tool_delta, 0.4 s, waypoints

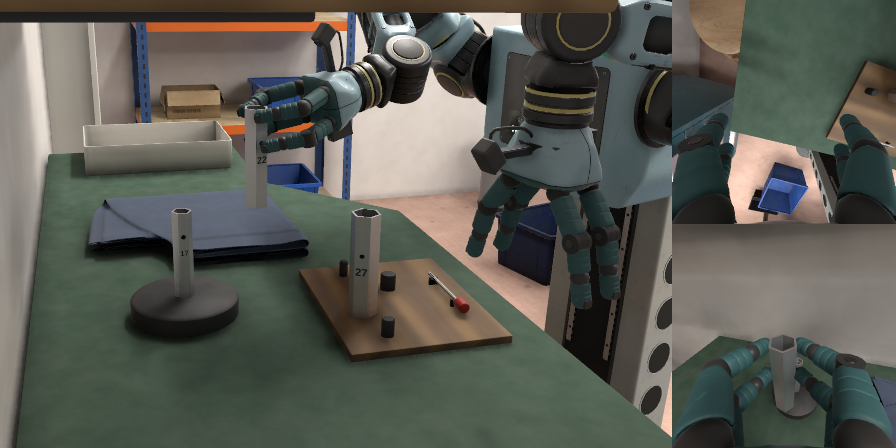R -85 203 907, -80 25 -54, -56 1 83, 21, tips 19 -20 130, 19 18 131, -19 18 131, -19 -19 131. L 196 271 669, 0 100 0, -54 0 84, 112, tips 19 66 131, 19 -66 131, -19 -66 131, -19 66 131. Camera 436, 1 33 94, 100 -3 0

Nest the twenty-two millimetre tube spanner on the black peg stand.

R533529582473501506485t500507498i500487496m500488496r500513495 L500500500500500500500
